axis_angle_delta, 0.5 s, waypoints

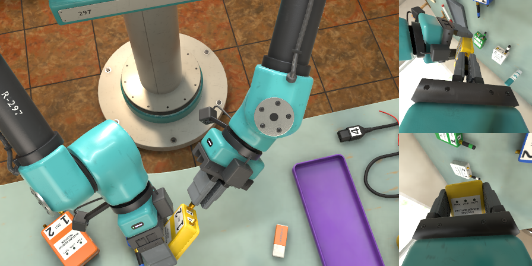R 766 -71 144, 67 26 -70, -73 4 -69, 65. L 705 7 184, 47 -70 -54, 33 71 -63, 8. Camera 872 -30 883, -36 8 -93, 21 98 0

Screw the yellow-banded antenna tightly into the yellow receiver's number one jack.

right position: 0.0 0.0 0.1; rotation: -0.19 -0.94 0.29 0.1; gripper: 5.5
left position: 0.0 0.0 0.0; rotation: -0.47 0.70 0.54 60.0; gripper: 0.0
